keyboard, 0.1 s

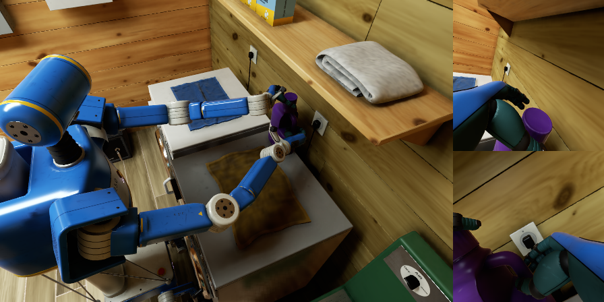R 284 780 814, 7 29 95, 100 0 -7, 20, tips 15 30 124, 21 64 124, 4 64 125. L 251 662 878, 84 50 23, 26 0 -96, 91, tips 14 8 124, 21 -99 125, 3 -98 126. Base. Camera 942, -1 75 66, 100 1 0

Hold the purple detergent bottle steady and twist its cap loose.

R> x14 L> e7 thumb 0 -1 0
